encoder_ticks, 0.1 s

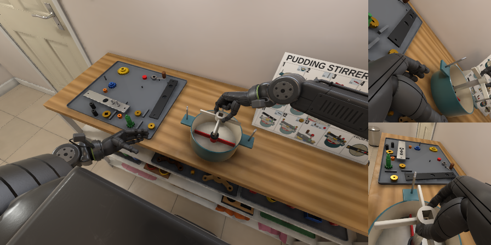R joints 86 28 -97 96 107 -40 8, 470 58 168, -35 25 -90, 54 84 3, 14, tips 13 21 105, 12 58 105, 6 38 53, -9 35 47, -18 35 43. L joints -43 13 37 129 103 -59 31, 299 266 126, 29 -96 -3, -89 -29 36, 81, tips 13 10 103, 18 -89 104, 3 -90 105, -11 -90 102, -24 -88 86. Torso joints 775. Base. Camera 119 31 586, 54 24 -81, 41 -91 0
3032,2371,943,3139,3265,1596,2137,14,13,21,105,12,58,105,6,38,53,-9,35,47,-18,35,43,1553,2194,2468,3512,3224,1378,2398,81,13,10,103,18,-89,104,3,-90,105,-11,-90,102,-24,-88,86,775,0,0,2048

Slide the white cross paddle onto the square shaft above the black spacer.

3026,2371,941,3139,3260,1601,2136,0,14,40,100,15,40,100,6,38,53,-9,36,47,-18,34,43,1553,2194,2468,3512,3224,1378,2398,81,13,10,103,18,-89,104,3,-90,105,-11,-90,102,-24,-88,86,775,0,0,2048
